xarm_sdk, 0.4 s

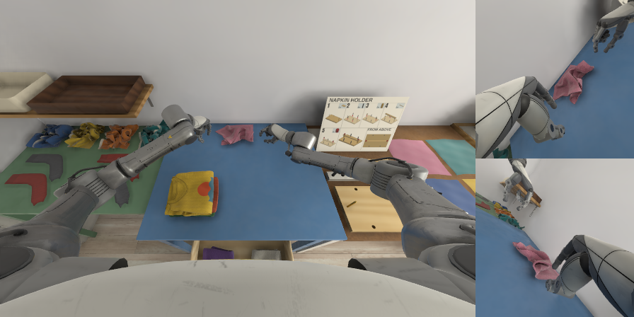R 739 -144 850, 37 44 -82, 55 61 57, 13, tips 15 31 134, 17 72 135, 7 47 79, -11 43 70. L 679 161 922, 3 -1 -100, -91 42 -4, 23, tips 14 -23 134, 17 -78 135, 7 -47 80, -11 -44 71. Base. Head 0 54. Camera 129 -1 1501, 58 0 -81, 0 -100 0
right.set_servo_cartesian([738.9, -143.5, 850.4, 145.2, -0.7, 138.8])
right.set_gripper_position(103)
right.move_thumb(15.3, 30.8, 133.7)
right.move_index(16.7, 72.0, 134.8)
right.move_middle(6.9, 47.1, 78.6)
right.move_ring(-10.8, 43.3, 69.9)
left.set_servo_cartesian([679.4, 161.2, 921.5, -177.9, 0.1, -114.6])
left.set_gripper_position(192)
left.move_thumb(14.1, -23.0, 134.0)
left.move_index(16.7, -78.0, 135.4)
left.move_middle(6.6, -47.3, 80.4)
left.move_ring(-10.7, -43.6, 71.2)
base.move(0.0, 0.0, 0.0)
head.move(0.1, 54.0)

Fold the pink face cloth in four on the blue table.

right.set_servo_cartesian([761.3, -114.5, 836.1, 137.2, -0.2, 145.4])
right.set_gripper_position(150)
right.move_thumb(14.7, 26.0, 134.3)
right.move_index(16.6, 74.4, 135.6)
right.move_middle(6.8, 47.3, 80.8)
right.move_ring(-10.8, 43.3, 71.9)
left.set_servo_cartesian([679.5, 161.8, 921.2, -177.9, 0.1, -114.6])
left.set_gripper_position(189)
left.move_thumb(14.2, -22.8, 134.0)
left.move_index(16.6, -78.0, 135.4)
left.move_middle(6.5, -47.0, 79.8)
left.move_ring(-10.8, -43.9, 70.6)
base.move(-0.1, -0.1, 0.0)
